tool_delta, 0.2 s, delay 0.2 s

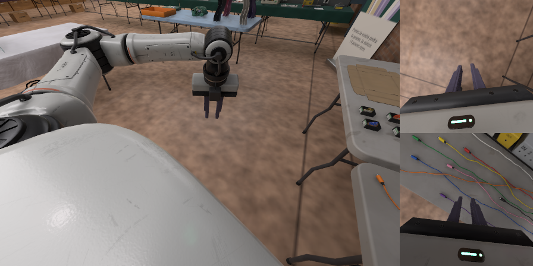R 518 369 -87, 24 97 -2, -7 0 -100, 26. L 45 369 447, 1 97 24, 100 0 -5, 26. Base. Head 48 46. Camera 518, 0 73 69, 100 0 0

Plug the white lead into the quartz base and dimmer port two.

R500500500500500501500 L500501500 B533497377
